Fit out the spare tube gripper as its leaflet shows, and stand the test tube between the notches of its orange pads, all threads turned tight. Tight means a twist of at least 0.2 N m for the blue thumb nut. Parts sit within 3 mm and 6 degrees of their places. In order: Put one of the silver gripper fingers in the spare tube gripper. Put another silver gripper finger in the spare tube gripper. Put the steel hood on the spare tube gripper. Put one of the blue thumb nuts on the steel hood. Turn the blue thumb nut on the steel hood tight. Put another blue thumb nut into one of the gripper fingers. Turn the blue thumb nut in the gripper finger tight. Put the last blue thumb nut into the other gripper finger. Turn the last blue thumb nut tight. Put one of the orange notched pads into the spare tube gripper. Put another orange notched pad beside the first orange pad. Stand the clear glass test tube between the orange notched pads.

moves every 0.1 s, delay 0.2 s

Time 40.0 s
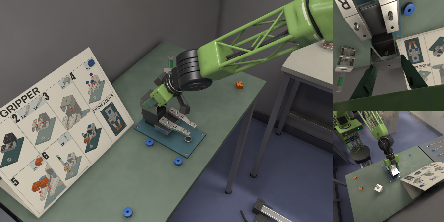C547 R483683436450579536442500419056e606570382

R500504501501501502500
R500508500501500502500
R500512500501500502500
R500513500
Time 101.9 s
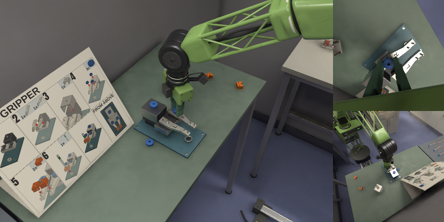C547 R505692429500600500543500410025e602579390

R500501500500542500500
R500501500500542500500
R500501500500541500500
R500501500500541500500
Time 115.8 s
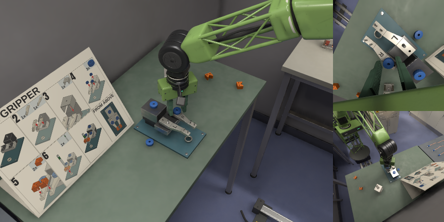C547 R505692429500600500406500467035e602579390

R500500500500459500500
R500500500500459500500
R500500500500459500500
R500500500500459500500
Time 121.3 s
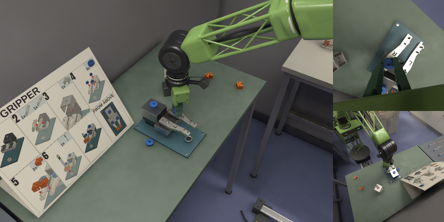C547 R505693429500600500521500402025e602579390

R500499500500542500500
R500499500500541500500
R500499500500541500500
R500499500500541500500
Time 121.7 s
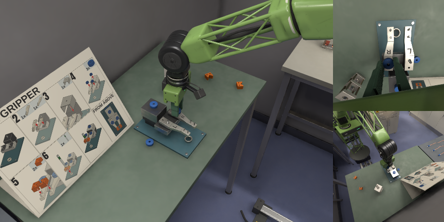C547 R505693429500600500454500411025e602579390

R500499500500541500500
R500499500500541500500
R500499500500541500500
R500499500500541500500
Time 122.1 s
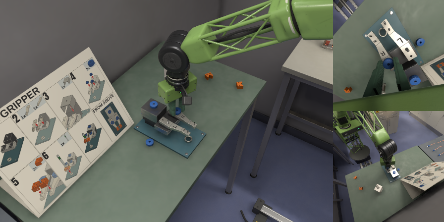C547 R505693429500600500411500454025e602579390

R500499500500541500500
R500499500500541500500
R500499500500541500500
R500499500500541500500
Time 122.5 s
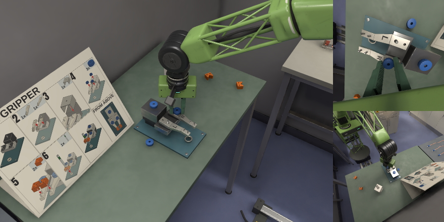C547 R505693429500600500401500512025e602579390

R500499500500541500500
R500499500500541500500
R500499500500541500500
R500499500500541500500
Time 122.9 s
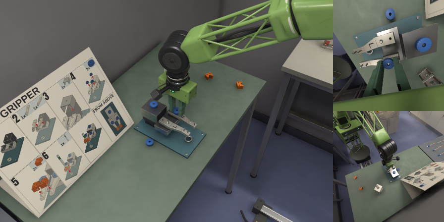C547 R505693429500600500426500567025e602579390

R500499500500542500500
R500499500500542500500
R500499500500541500500
R500499500500536500510
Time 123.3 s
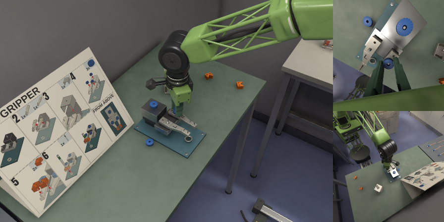C547 R505693429500600500478500597025e602579390

R500499500500521500500
hold
hold
R500501500500497500500
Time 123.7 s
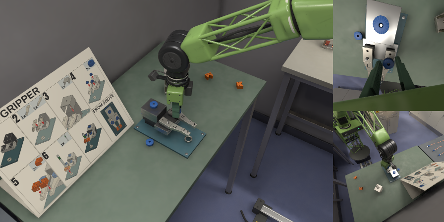C547 R505692429500600500518500598033e602579390

R500500500500490500500
R500500500500481500500
R500500500500470500500
R500500500500462500500
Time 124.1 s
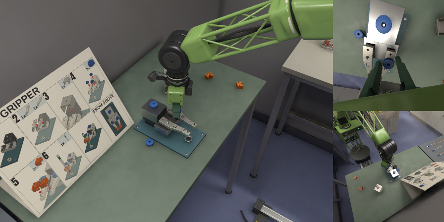C547 R505692429500600500509500600035e602579390

R500500500500459500500
R500500500500459500500
R500500500500459500500
R500500500500459500500
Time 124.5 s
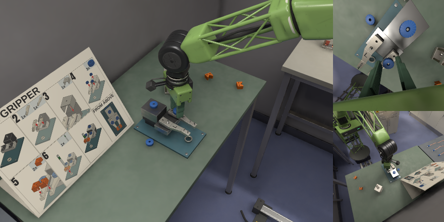C547 R505692429500600500455500590035e602579390

R500500500500459500500
R500500500500459500500
R500500500500459500500
R500500500500459500500
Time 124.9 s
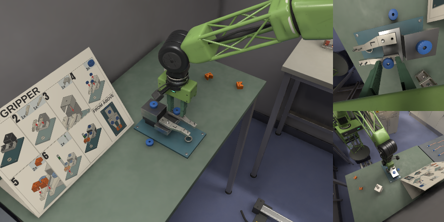C547 R505692429500600500412500548035e602579390

R500500500500459500500
R500500500500459500500
R500500500500459500500
R500500500500459500500
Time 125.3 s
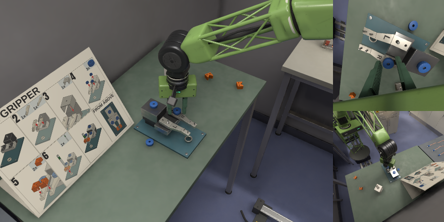C547 R505692429500600500401500489035e602579390

R500500500500459500500
R500500500500459500500
R500500500500459500500
R500500500500459500500
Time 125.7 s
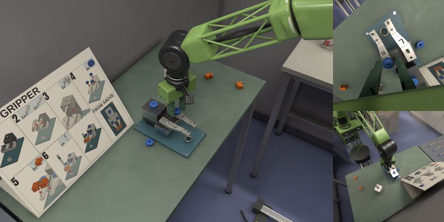C547 R505692429500600500420500440035e602579390

R500500500500459500500
R500500500500459500500
R500500500500459500500
R500500500500459500500
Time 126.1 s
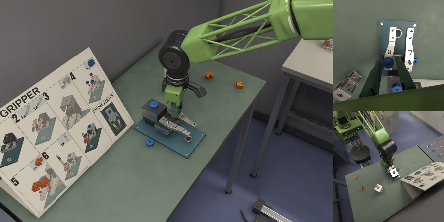C547 R505692429500600500476500403035e602579390

R500500500500459500500
R500500500500459500500
R500500500500459500500
R500500500501459500500
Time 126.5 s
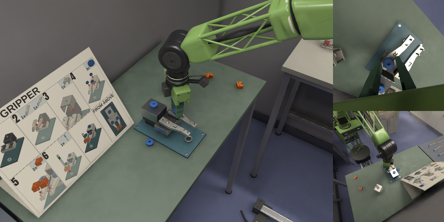C547 R505692429500600500535500406035e602579390

R500500500501459500500
R500500500500459500500
R500500500500459500500
R501500500500459500500
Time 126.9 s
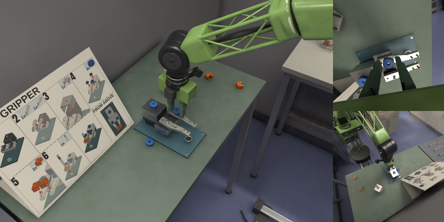C547 R505692429500600500583500443035e602579390

R500500500500459500500
R500500500500459500500
R500500500500459500500
R500500500500459500500
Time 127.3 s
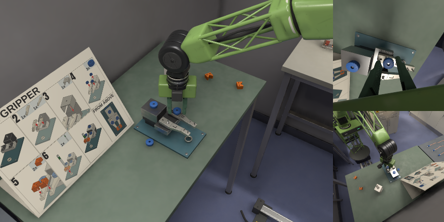C547 R505692429500600500600500493035e602579390

R500500500500459500500
R500501500500459500500
R500500500500459500500
R500500500500467500500
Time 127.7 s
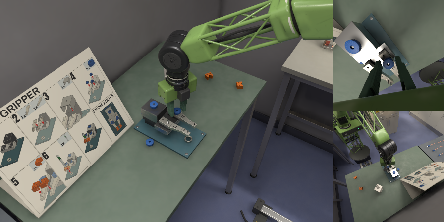C547 R505693429500600500582500558035e602579390

R500500500500483500500
R500500500500495500500
hold
R500500500500500500465
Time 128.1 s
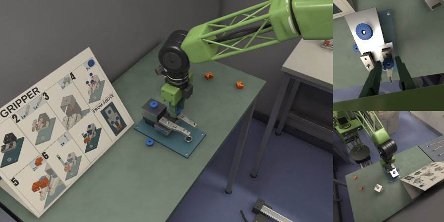C547 R505693429500600500554500584035e602579390

hold
hold
hold
hold
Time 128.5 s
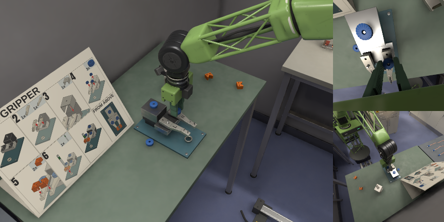C547 R505693429500600500554500584025e602579390

hold
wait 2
R500500500500508500500
R500500500500518500500
R500500500500529500500
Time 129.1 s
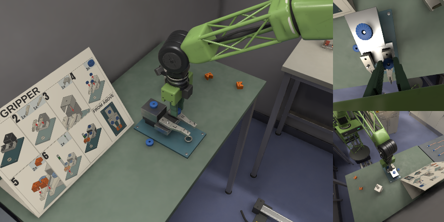C547 R505693429500600500555500584024e602579390

R500500500500537500500
R500500500500540500500
R500500500500541500500
R500500500500541500500
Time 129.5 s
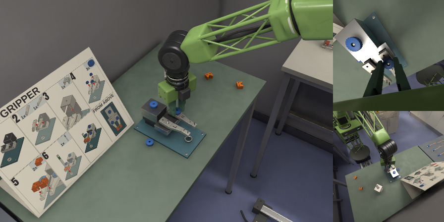C547 R505693429500600500586500551024e602579390

R500500500500541500500
R500500500500541500500
R500500500500541500500
R500500500500541500500
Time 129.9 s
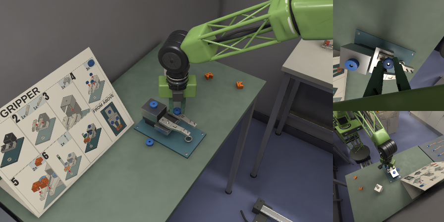C547 R505693429500600500600500493024e602579390

R500500500500541500500
R500500500500541500500
R500500500500541500500
R500500500501541500500
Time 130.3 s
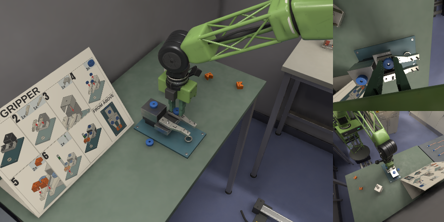C547 R505693429500600500578500437024e602579390

R500500500500541500500
R500500500500541500500
R500500500500541500500
R500500500500542500500
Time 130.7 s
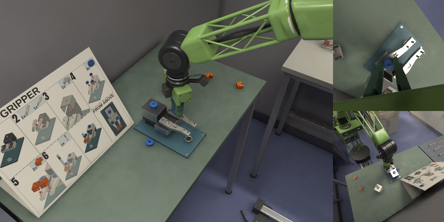C547 R505693429500600500535500406024e602579390

R500500500500542500500
R500500500500541500500
R500500500500541500500
R500500500500541500500
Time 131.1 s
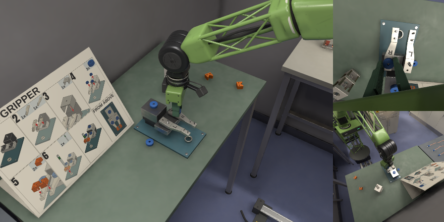C547 R505693429500600500468500405024e602579390

R500500500500541500500
R500500500500541500500
R500500500500541500500
R500499500500541500500
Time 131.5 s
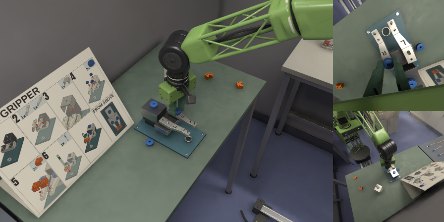C547 R505693429500600500419500441024e602579390

R500499500500541500500
R500499500500541500500
R500499500500541500500
R500499500500541500500
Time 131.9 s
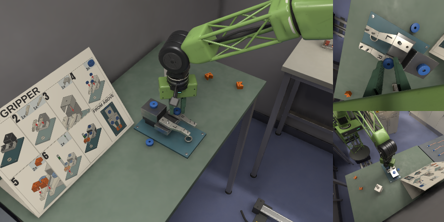C547 R505693429500600500401500490024e602579390

R500499500500541500500
R500499500500541500500
R500499500500541500500
R500499500499541500500
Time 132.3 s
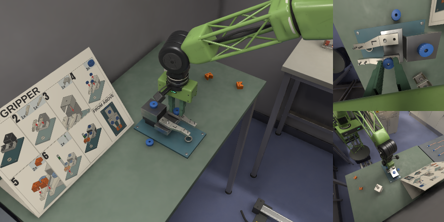C547 R505693429500600500416500555024e602579390

R500499500499541500500
R500499500500542500500
R500499500500542500500
R500499500500541500500
